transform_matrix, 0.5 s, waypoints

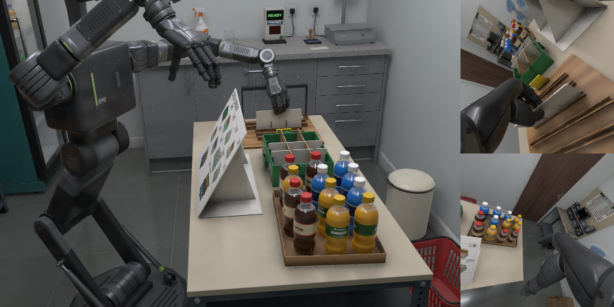R 553 -248 458, 0 0 -100, 100 0 0, 96, tips 15 -12 123, 21 106 124, 4 106 125, -13 107 122, -28 104 102. L 467 536 102, 19 8 -98, -49 87 -3, 6, tips 15 -36 124, 21 -56 126, 4 -57 126, -12 -57 122, -28 -60 109. Base. Camera 1062 -1092 731, -41 81 -43, 90 43 -4
right matrix: 0.000 1.000 0.000 0.553 1.000 0.000 0.002 -0.248 0.002 0.000 -1.000 0.458; gripper: 0.096; thumb: 0.015 -0.012 0.123; index: 0.021 0.106 0.124; middle: 0.004 0.106 0.125; ring: -0.013 0.107 0.122; little: -0.028 0.104 0.102
left matrix: -0.851 -0.489 0.190 0.467 -0.484 0.872 0.075 0.536 -0.203 -0.028 -0.979 0.102; gripper: 0.006; thumb: 0.015 -0.036 0.124; index: 0.021 -0.056 0.126; middle: 0.004 -0.057 0.126; ring: -0.012 -0.057 0.122; little: -0.028 -0.060 0.109
base: 0.000 0.000 0.000

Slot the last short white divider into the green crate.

right matrix: 0.000 1.000 0.000 0.552 1.000 0.000 0.004 -0.248 0.004 0.000 -1.000 0.459
left matrix: -0.851 -0.489 0.192 0.467 -0.484 0.872 0.076 0.536 -0.204 -0.028 -0.978 0.099; gripper: 0.000; thumb: 0.016 -0.047 0.121; index: 0.020 -0.046 0.123; middle: 0.004 -0.052 0.124; ring: -0.012 -0.050 0.121; little: -0.027 -0.049 0.109
